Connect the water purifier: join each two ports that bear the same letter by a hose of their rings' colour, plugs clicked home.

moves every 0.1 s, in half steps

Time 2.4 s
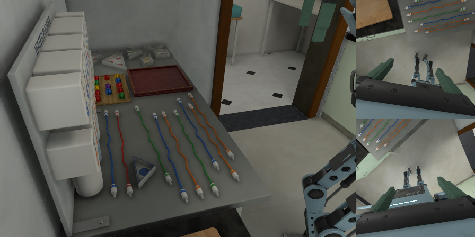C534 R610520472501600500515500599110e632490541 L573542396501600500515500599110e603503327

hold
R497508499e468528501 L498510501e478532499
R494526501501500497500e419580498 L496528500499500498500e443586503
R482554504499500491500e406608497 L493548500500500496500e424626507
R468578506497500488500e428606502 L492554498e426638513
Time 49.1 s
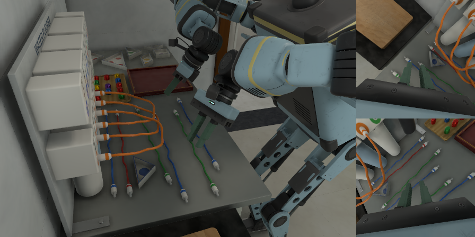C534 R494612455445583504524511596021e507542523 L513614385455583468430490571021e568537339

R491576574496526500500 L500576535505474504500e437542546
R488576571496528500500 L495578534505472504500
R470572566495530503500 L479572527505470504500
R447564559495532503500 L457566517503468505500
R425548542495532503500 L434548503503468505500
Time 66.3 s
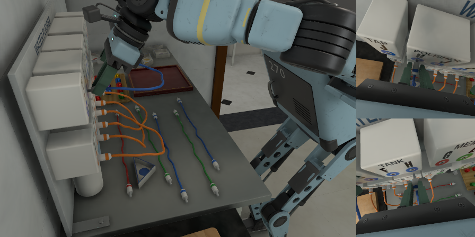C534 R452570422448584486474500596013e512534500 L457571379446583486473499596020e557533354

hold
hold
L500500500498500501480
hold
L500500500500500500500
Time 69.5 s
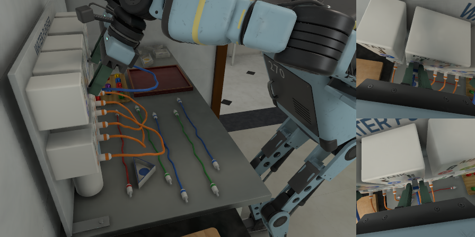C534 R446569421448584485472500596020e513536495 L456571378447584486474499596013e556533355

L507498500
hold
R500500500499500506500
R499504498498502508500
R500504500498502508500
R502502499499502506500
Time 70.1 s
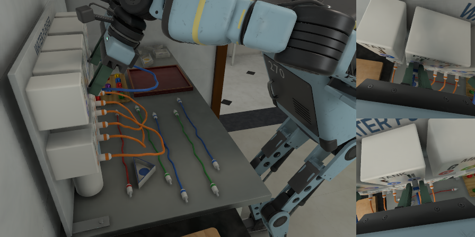C534 R445570420444582484473500596020e512536496 L456571378447584486474499596013e556533355

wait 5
R504498500
hold
hold
R503498501
hold
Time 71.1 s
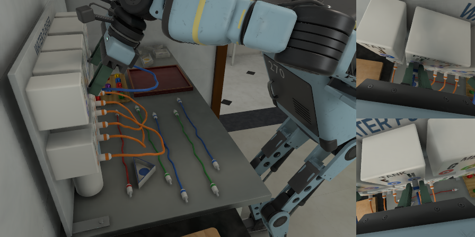C534 R445570420443581485473500596020e512536497 L456571378447584486474499596013e556533355

R503498501499500503480
hold
R503498501500500500500
hold
hold
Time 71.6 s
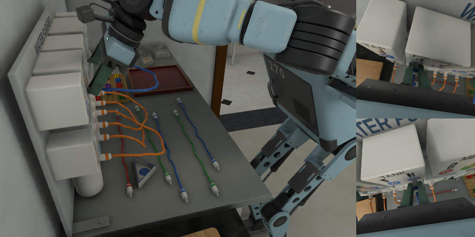C534 R446570420443581484473500596013e512536497 L456571378447584486474499596013e556533355

hold
R490502499502500499500
R480506498501500497500
R470510497 L507498500501500497500
R461514498499500503500
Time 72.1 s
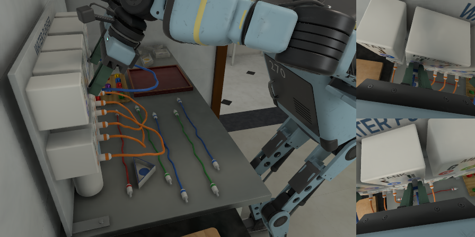C534 R445570420445582485473500596013e513536494 L456571378447583486474499597013e555534356

R460514499
R464514499
R475510501
R488506500
R498502501
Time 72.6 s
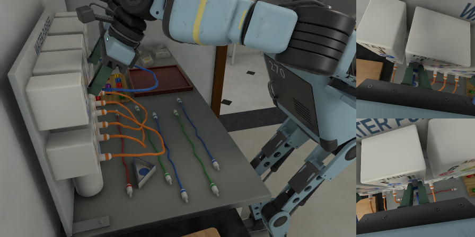C534 R445570420445582485473499596013e513536494 L456571378447584486474499597013e556534355

R508500502499500503500
R510498501
hold
hold
R503498501500500500500 L503498501500500500500
hold
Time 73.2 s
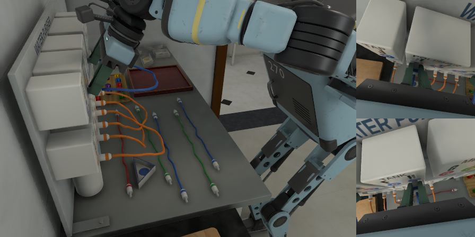C534 R445570420444582485473499596013e512536496 L456571378447584487474499597013e556533355

hold
hold
R501498502 L501498502
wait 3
R500500500 L500500500
hold
hold
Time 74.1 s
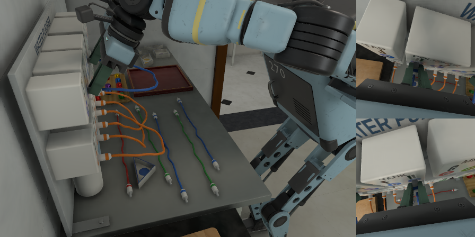C534 R445570420444582485473500596013e512536495 L456571378448584487474499597013e555534356

hold
R501500502500500500510 L501500502500500500510
R501500502500500500508 L500500500500500500508
L500500500
L500500500
R502498499 L503498501
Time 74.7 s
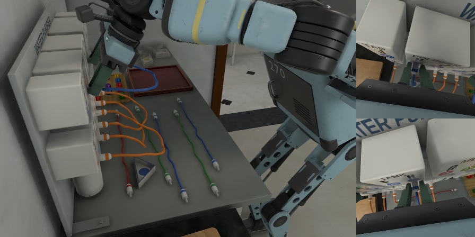C534 R445570420444582485473499596021e512536496 L456571378448584487474499597021e555533356

R518480503501500497500 L517480504500498500500
R540458511501502494500 L535460507
R563458529501508494500 L565458514498492501500
R581476547500514496500 L589476518500484500500
R588494558501520497500 L600496521501478502500
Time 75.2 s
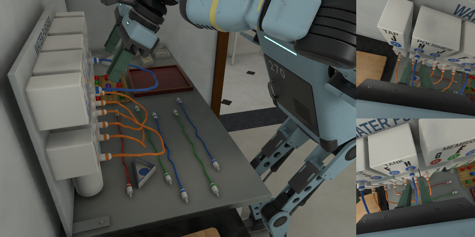C534 R457563426446583488478500598021e513529504 L469564381448584483468499595021e563527350

R587504561502522499500 L601508522503476501500
R588510563502524499500 L603512521502474499500e541472479
R591510564499524498500 L604512520502474499500
R591512564499522498500 L605514522502474499500e523496481
R589510560502522499500e516474542 L604514523502476499500e517500485
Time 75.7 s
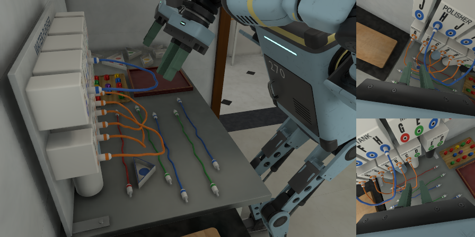C534 R481565443445583499499500600021e516523521 L496566387452583472447497585021e573522344

R581510555502522499500e517476532 L594514519502478499500
R573508549501518497500e514482527 L584510518502480499500
R556508538501514497500 L565508514502484499500
R539504525500510500500 L544506510499488498500
R521504511 L522504505
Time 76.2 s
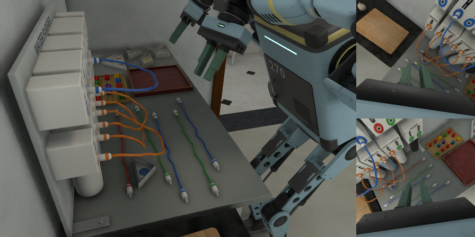C534 R499566455445583507513500599021e519518527 L516568392457583466434497575021e577519343

hold
R500502500501502497500
hold
hold
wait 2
R498500501
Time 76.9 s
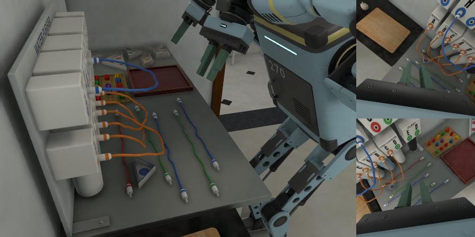C534 R500567456446584508515500599021e519518527 L517568392458584465433498575021e577519343

R497502499
hold
hold
hold
B500499500
B502493500
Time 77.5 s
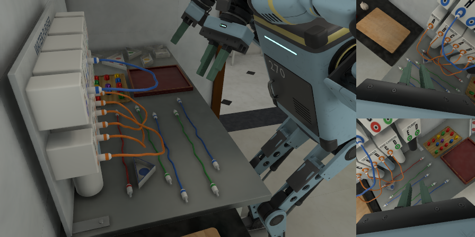C534 R499567456446584508515500599021e519518527 L517568392458584465434497575021e577519343

B504486500
B506478500
B508473500
B509469500
B509468500
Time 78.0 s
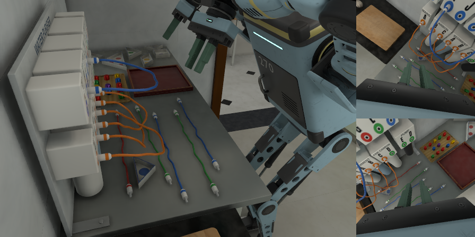C534 R492567468446584508515500599021e512518538 L510568405458584465434497575021e570519354

B508470500
B507474500
B506479500
L502500496 B504485500
hold
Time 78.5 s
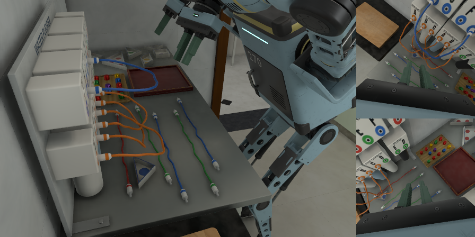C534 R485567479446584508515500599021e505518550 L503568416458584465433498575021e563519366

hold
hold
hold
hold
hold
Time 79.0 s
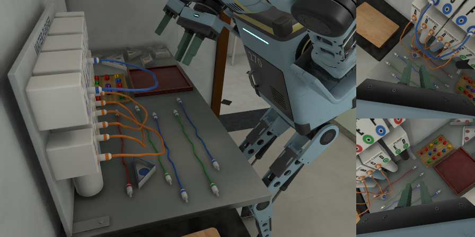C534 R486567478446584508515500599021e505518550 L504568415458584465434498575021e563519365

hold
hold
hold
hold
R499524503500506500500 L503524493500492500500
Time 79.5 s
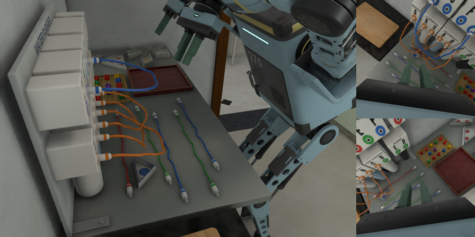C534 R486567478446584508515500599021e505518550 L504569415458584465433497574021e563519366

R500550504500514500500 L508552483500486500500
R499574506500520500500 L512576474502480499500
R500586507500522500500 L514588473503474501500
R503594508500524500500 L515596472501472502500e480532494
R504592510500526500500 L518594472501472502500e479534497
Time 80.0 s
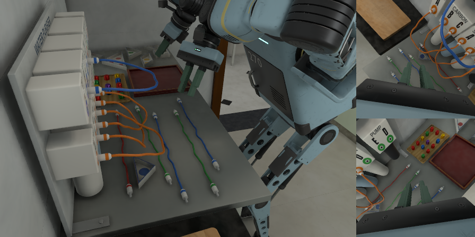C534 R486586480449584518532500595021e500526545 L507588409465584458420497560021e559526363

R505594509500526500500 L519594474501472502500e476540496
R506592506500524500500e482540467 L519596474501472502500e475544497
R506592506500524500500e483540466 L520596476501472502500
R506594506498526501500 L521596477501472502500
R509594506498526501500 L520594478501472502500
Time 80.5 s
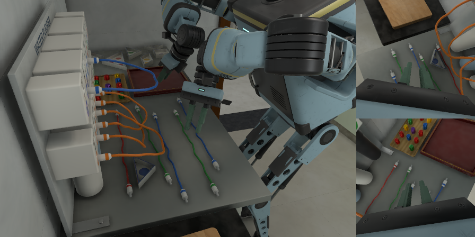C534 R488615482455584531556500583021e495538535 L514617401477584450406495534021e552539362

R506592506500526500500 L518594480501470502500
R494584506500528500500 L507588481501468502500
R483576506499530498500 L497578483501468502500
R469562507499530498500 L482562486501468502500
R458546507500530500500 L469548488501466502500
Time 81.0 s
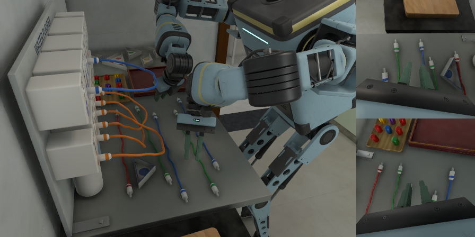C534 R483635484465584542577499564021e492553529 L513638396492584446400493504021e546554364

R446530508498530501500 L457534491501466502500e475526525
R439522507498530501500 L449522494501466502500e474516530
R438514506500528500500 L447514498501470502500e476518529
R444510504500524500500 L451512500501472502500e479518527
R456508501500520500500 L461510498499478503500
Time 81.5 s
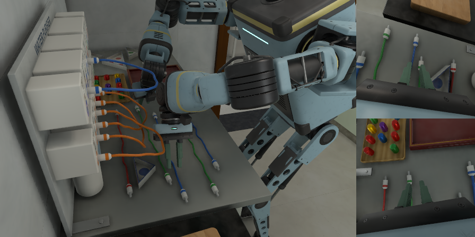C534 R468640485477584550591500542021e492560527 L500644395508584446404492474021e539560371

R465506500500516500500 L469506500499484503500
R475504501500510500500 L479506501500488500500
R484502501498506501500 L484502501500492500500
R492502498498504501500 L491502501500496500500
R496502500 L496502500
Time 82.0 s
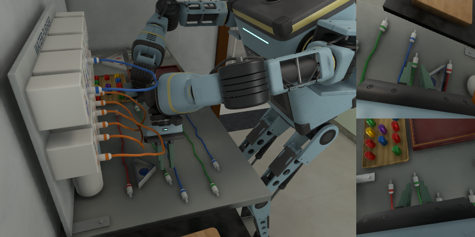C534 R463641485481584551594500534021e492563525 L495645395512583446406492466021e536562375

hold
hold
hold
R495512510 L505510485501500502500
R491524520502502499500 L510522470
R493532519 L509526476
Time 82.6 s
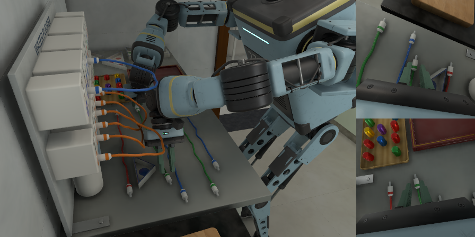C534 R462644488482584551594500534021e492564526 L496647392511584447406491466021e538564373

R495534510 L502522492
R499528506 L499516498498500501500
R499518503 L500510500
R500510500
R500506500
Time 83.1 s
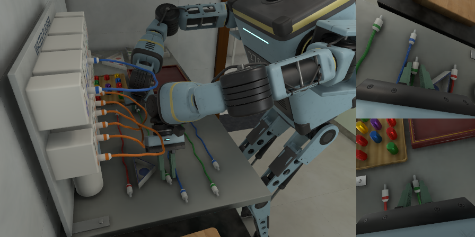C534 R461650489482584552594499534021e492568526 L497651391511583446406491467021e538566373

R500504500
hold
hold
R500500500501500502479 L500502500500500500479
hold
hold
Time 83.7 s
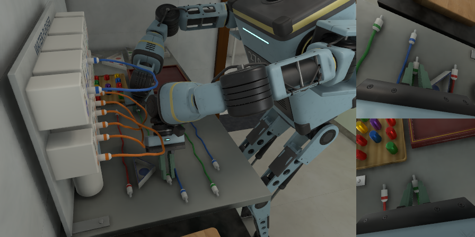C534 R461650489482583552594500534013e492568526 L497651391511583446406491467014e538566373

hold
R499490498 L500492500
R499474498 L500476500
R500470500 L500470500
R501484502
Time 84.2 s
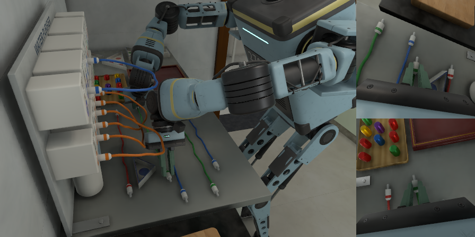C534 R461646489481583552594500534013e492566526 L497647391511583446406491467013e538563372

L500496500
hold
hold
R517492508497494499500 L514486508500508500500
R534484517497486499500 L531476516502516499500
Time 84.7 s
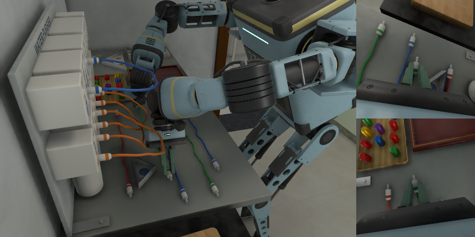C534 R461646489481584552594500534013e491565528 L497646391511583446406491467013e539562372

R550480523500476500500e498460542 L545476526502524499500
R559482527500470500500 L552482534501532497500
R561482526500468500500 L550484539498536497500
R558480525502466499500 L544480541498536497500
R549472522502466499500 L532474544501536497500
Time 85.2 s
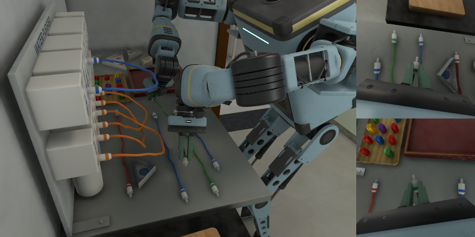C534 R477640497467584543580500560013e491555539 L510640401495583445400492497013e541557369

R537464517500468500500 L521468546501538497500
R525458513500468500500 L509458549499538498500e493464519
R515452509502466499500 L496450550498536497500e489458528
R503442505502466499500 L480442552500536496500
R494436501500468500500 L473440555501536497500
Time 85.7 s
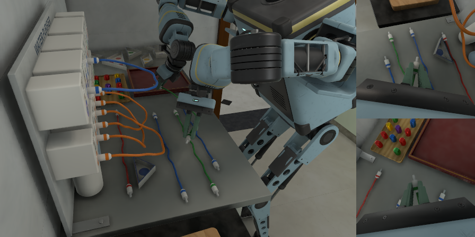C534 R483628500456584531557500582013e493545549 L511628414479584450405495532013e539547374

R489430497500468500500e520452540 L466432556499536498500
R491434496502466499500e521456541 L466434559499536498500
R488434496500466500500e525456544 L464434560499536498500
R488438496500468500500 L461440559499536498500
R479442492500468500500 L453444557499536498500
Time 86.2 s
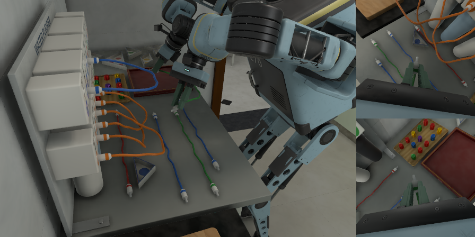C534 R480611499449584517532500595013e499533561 L502611429465584458420497560013e538536382

R468450487500468500500 L444450554499538498500
R451460481500466500500 L428462551499538498500
R439472477500466500500 L416472547498536501500
R427482473500468500500 L403482541498536501500
R420490470500470500500e496510500 L397490535497534499500
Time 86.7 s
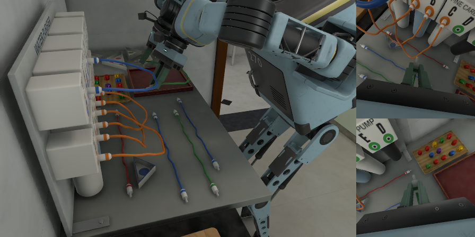C534 R466600493446584499499500600013e502533568 L480600444453584473448499585013e535535389

R417494469500470500500e493510493 L393494533497534499500
R418496471501470502500e489516490 L398496533500532500500
R419500472499476503500e486518481 L404502524500526500500
R425508474498482501500 L413508512498520501500
R438514480500490500500 L429514499
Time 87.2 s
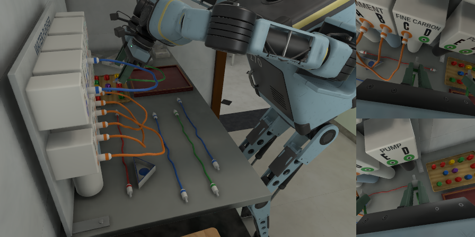C534 R444599485448584486475500597013e499537564 L454600450449584484471500596013e530542399

R451514486 L447516490501504502500
R465512489 L463514490
R477508493 L476510491
R488504496 L488504496
R494502499 L494502499
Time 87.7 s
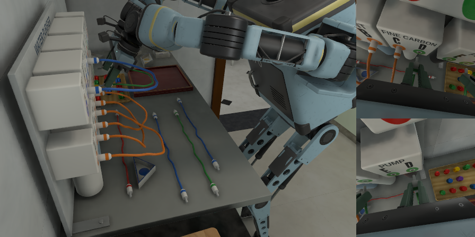C534 R435602483448584486474500596013e496540559 L444603448448584486473500596013e528547402

R497500499
hold
hold
hold
R494500499 L493500500
R489502497 L487502498
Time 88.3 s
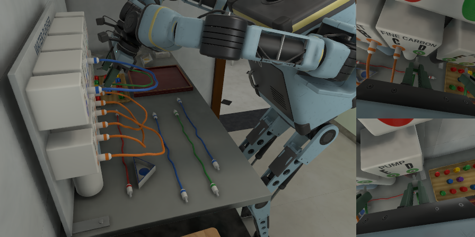C534 R434602482448584486474500596013e496541558 L443603448448584485473500596013e528547403

R485502495 L485502498
R482500494 L482500497
R480500494 L481498495
R481502495 L481500495
R477504498499500503500 L479504492
